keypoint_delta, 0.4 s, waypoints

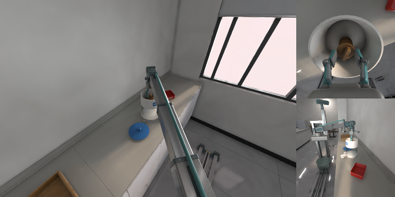R 22 580 801, 0 100 0, 89 0 45, 51. Base. Camera 833, 0 61 79, 100 0 0

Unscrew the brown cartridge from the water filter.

R500500500497500507503500493
